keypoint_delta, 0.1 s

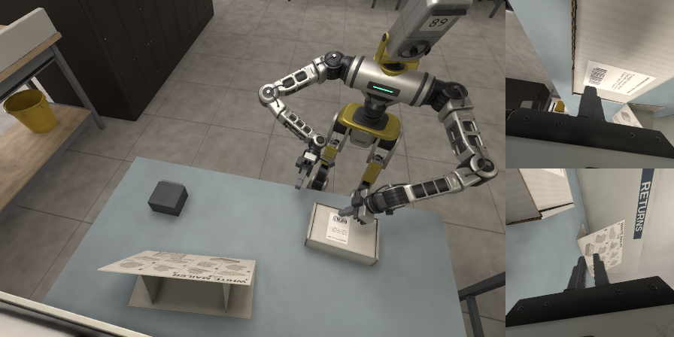R 166 868 583, -44 19 -88, -2 -98 -21, 14. L 321 896 475, -54 82 18, -32 0 -95, 0. Base. Camera 1008, -1 79 61, 100 1 0

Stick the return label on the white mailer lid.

R484496507501535507499465492 L527471491487498461511498538 B500500500
